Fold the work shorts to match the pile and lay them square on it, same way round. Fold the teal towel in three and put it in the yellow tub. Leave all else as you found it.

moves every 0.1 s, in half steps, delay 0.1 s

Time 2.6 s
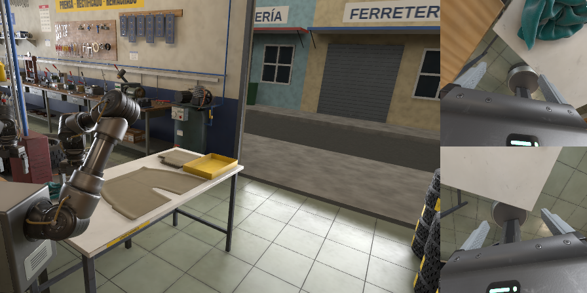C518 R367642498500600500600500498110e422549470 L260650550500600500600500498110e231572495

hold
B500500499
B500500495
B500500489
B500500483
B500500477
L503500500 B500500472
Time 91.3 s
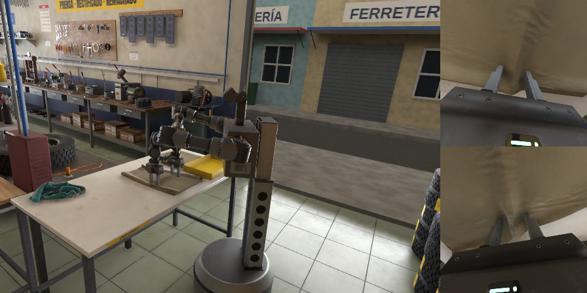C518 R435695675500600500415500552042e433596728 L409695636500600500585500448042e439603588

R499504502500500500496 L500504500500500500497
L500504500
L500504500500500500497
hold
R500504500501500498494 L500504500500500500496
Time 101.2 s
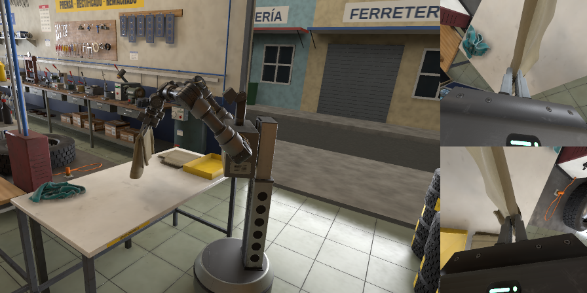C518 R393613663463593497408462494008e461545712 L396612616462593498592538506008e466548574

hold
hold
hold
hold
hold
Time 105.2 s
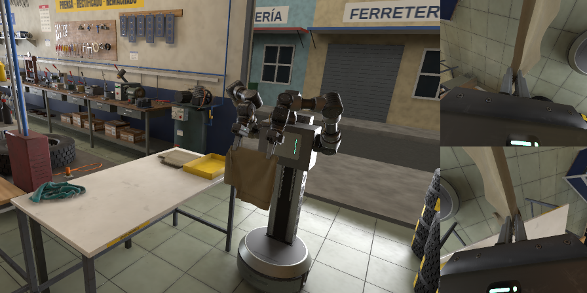C518 R528613579481593468452463420007e527545664 L568613555481593468548537580007e644548590

L510494503 B480499529
B475498535
R502498501 B470498541
B466498546
B462498551
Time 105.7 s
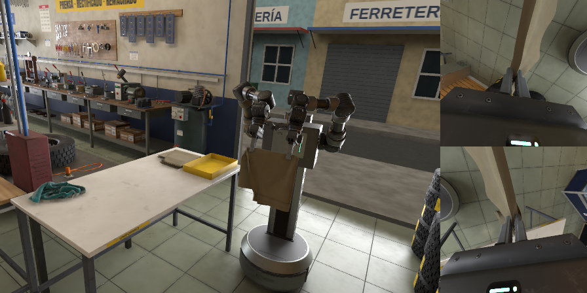C518 R554613578486593465464463414007e540545661 L596613560486593465535538586007e665548605

R502498504 L502496504 B458497559
B455497565
L505496504 B452497570
R502498501 B448496574
B446496578
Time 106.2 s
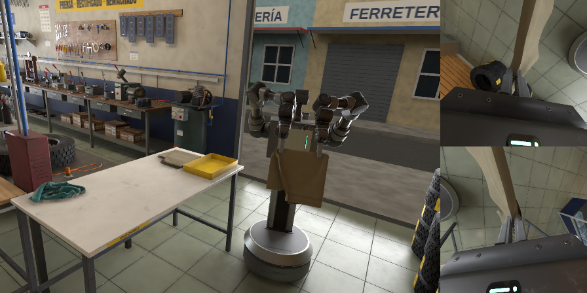C518 R596613585495593463487463408007e561545662 L642613579495593463513538592007e697548640

B445496580
B443496582
L499498502 B442495585
B441495587
B443495585
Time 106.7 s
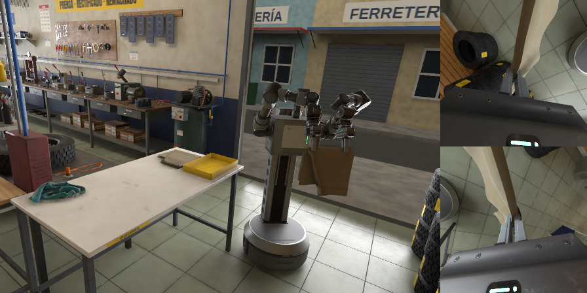C518 R643613609507593463516463409007e587545671 L689613616506593463484538591007e723548691

R499498502 B442495584
B443496583
B444496581
B447496578
B449496576
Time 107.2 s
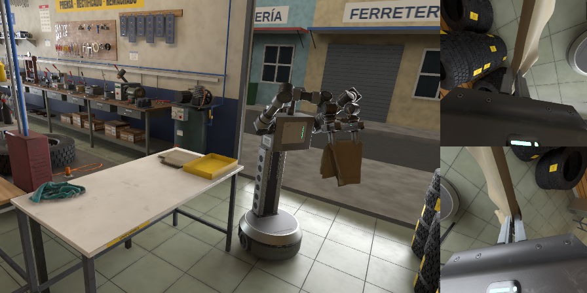C518 R680612645517593467542462418007e608545687 L721613666517593466457538582007e732548747

B452497570
B456497564
B459497559
R497500498 L497498498 B463498554
B467498547
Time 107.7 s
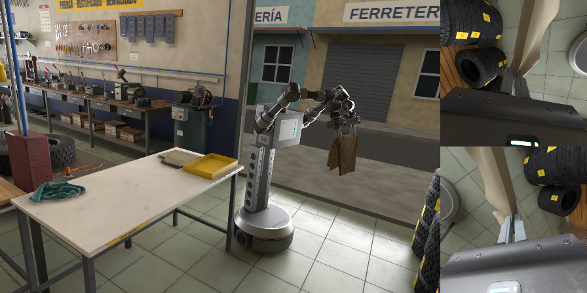C518 R701612680525593472561462430007e620545703 L736612710525593471439538570007e726548791

R497500498 B471498540
L500500497 B476499533
L498500496 B481499524
B486499518
B492499512
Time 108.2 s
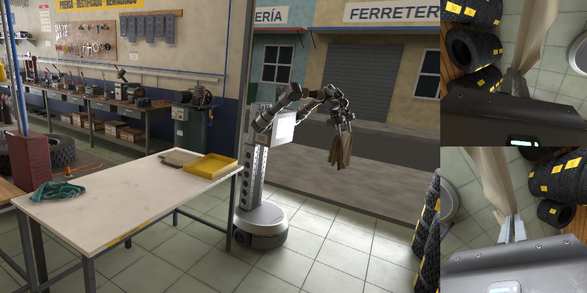C518 R707612699528593475569462438006e624545713 L738612733528593475431538562007e719548813

R498500496 L500500497
hold
hold
R500500500
hold
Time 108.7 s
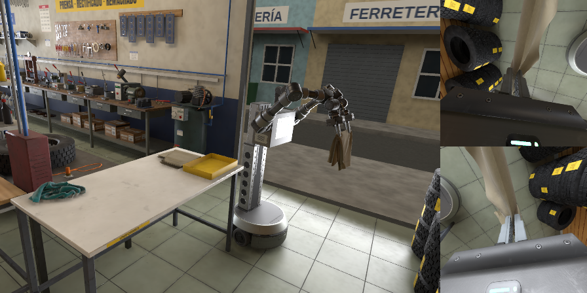C518 R707613699528593475569463438006e624545713 L738613733528593475431538562007e719548813

hold
hold
hold
hold
hold
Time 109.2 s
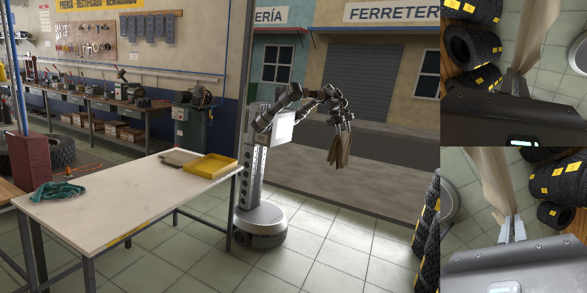C518 R707613699528593475569462438006e625545713 L738613734528593475431538561007e719548814

hold
B500500500
hold
hold
hold
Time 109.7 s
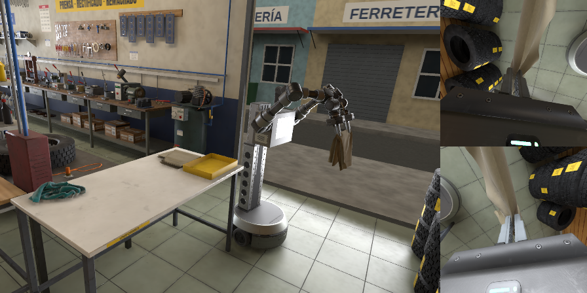C518 R707613699528593475569462438006e625545713 L738613734528593475431538561007e719548814

hold
hold
hold
hold
hold
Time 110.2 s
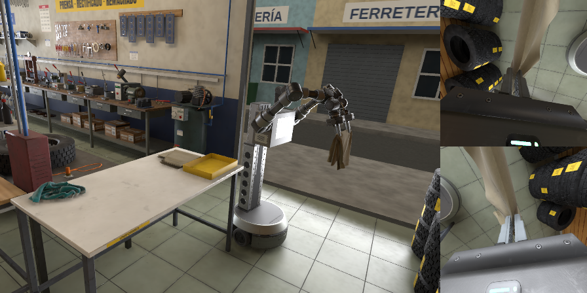C518 R707613699528593475569462438006e625545713 L738613734528593475431538561007e719548814

hold
hold
hold
hold
hold
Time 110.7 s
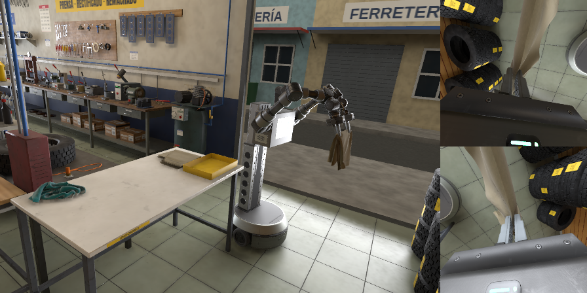C518 R707613699528593475569462438006e625545713 L738613734528593475431538561007e719548814

hold
hold
hold
hold
hold
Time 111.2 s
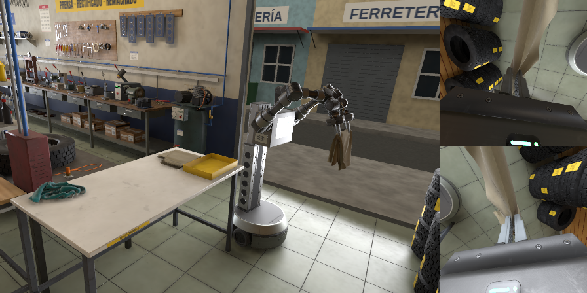C518 R707613699528593475569462438006e625545713 L738613734528593475431538561007e719548814

hold
hold
hold
hold
hold
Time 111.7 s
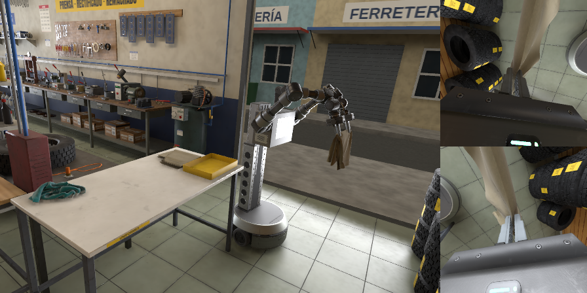C518 R707613699528593475569462438006e625545713 L738613734528593475431538561007e719548814

B498500500
B492500501
B484500501
B475500500
B466500499
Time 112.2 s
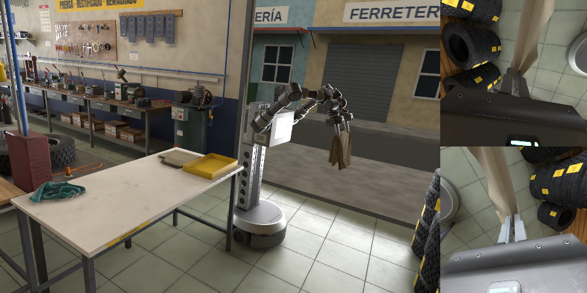C518 R705613704528593476570463439006e622545717 L735613739528593475430537561007e714548819

B458500499
B451500500
B445501501
B438501502
B434501504
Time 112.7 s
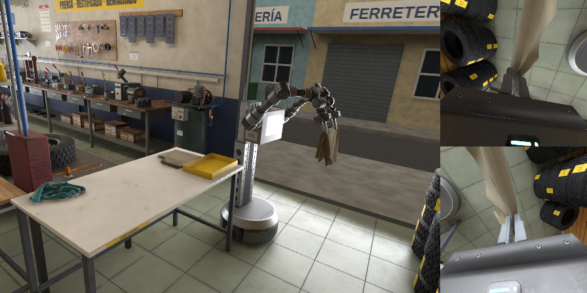C518 R686613722529593476571463440006e603545734 L716613757528593476429537560007e695548836

B430500507
B427500507
B426500507
B425500506
B426500508
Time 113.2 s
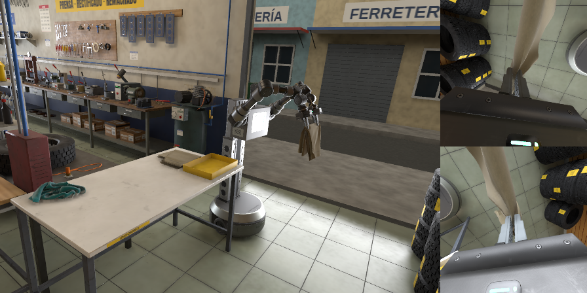C518 R660613748529593477572462441006e577545758 L689613784529593476428538558007e666548863

B427500507
B430500507
B434500507
B438500507
B444500506
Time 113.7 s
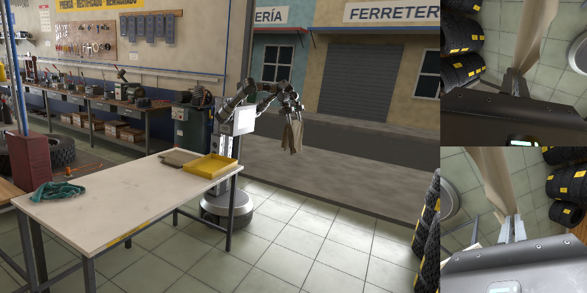C518 R635612773530593477573462443006e552545781 L663612809530593477427538557007e639548887

B450500505
B458500505
B465500504
B473500503
B482500502
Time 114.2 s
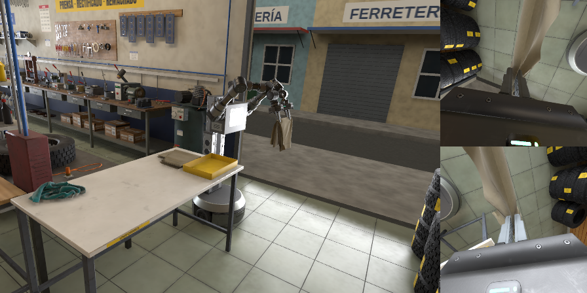C518 R620612787530593477574462444006e536545794 L648612824530593477426538556007e622548902

B491500501
B498500498
B501500492
B501500485
B500500477
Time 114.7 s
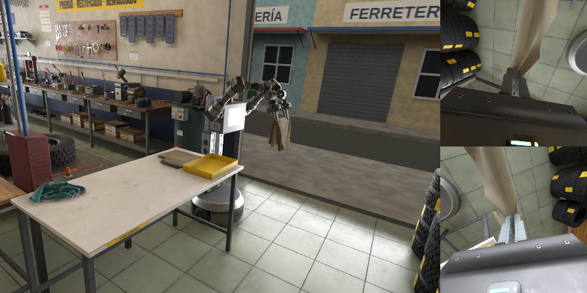C518 R617613786530593477573463443006e533545795 L646613823529593477427538557007e621548901

B500500469
R496498499 L496498499 B500500461
R497500498 L497500498 B500500454
L498500496 B500500449
B500500442
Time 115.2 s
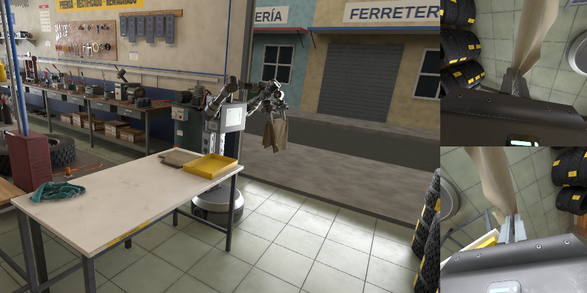C518 R599613772526593473564463433006e518545793 L633613804526593473436538567007e620548885

B500500437
B500500432
R497498500 L497498500 B500500427
B500500423
R497498500500502500500 B500500419
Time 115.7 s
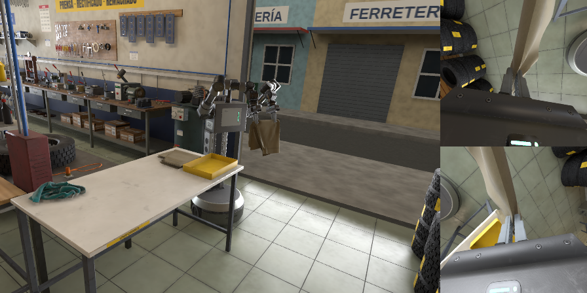C518 R565613754519593467546462419006e491545794 L606613777518593467454538580007e613548859

L497498500500502500500 B500500416
B500500413
R497498500 B499500413
B500500411
B500500410
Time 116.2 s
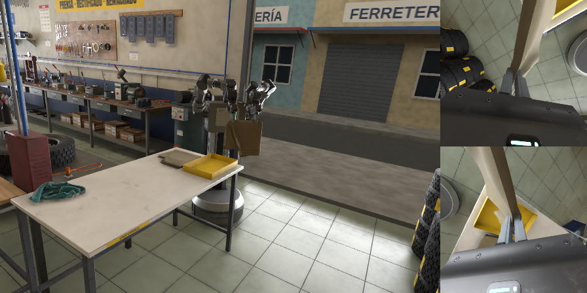C518 R519613745508593463519463409006e461545805 L564613754507593463481537591007e596548830

B500500410
B500500411
B500500413
B500500416
B500500420
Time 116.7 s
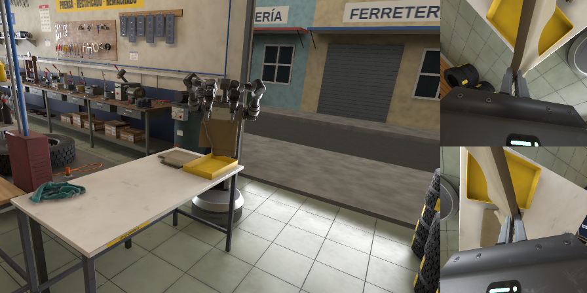C518 R471613750496593463490463408006e434545825 L517613745496593463510537592007e571548807

B500500423
B500500427
B500500431
L502498501 B500500437
B500500443
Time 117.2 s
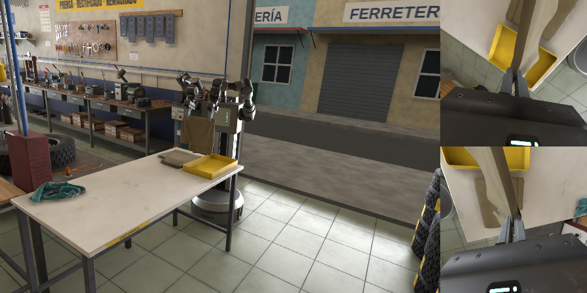C518 R434613765487593465466463414006e418545847 L477613749486593465533537587007e545548795

R504498501 L504498501 B500500449
B500500455
B500500462
B500500470
L503498500 B500500477
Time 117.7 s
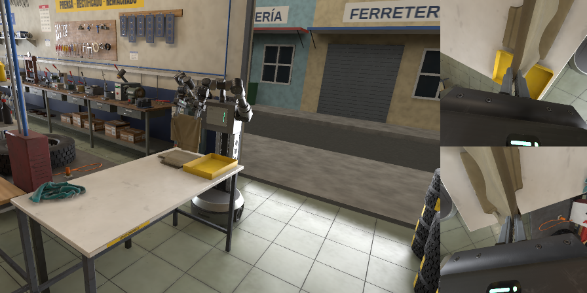C518 R415613778482593467454463420006e412545862 L455613755481593468546537581007e530548791

B500500485
R504500498 L504498498 B500500493
hold
hold
hold
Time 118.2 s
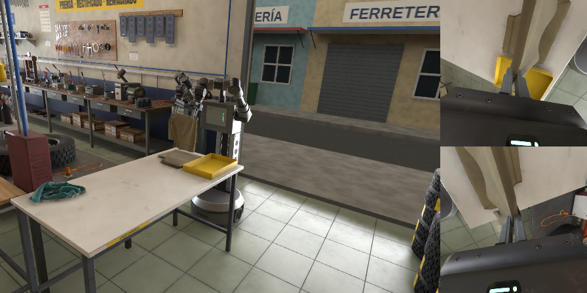C518 R412613781481593468452463421006e411545865 L452613757480593468548538579007e527548790

hold
hold
hold
hold
hold
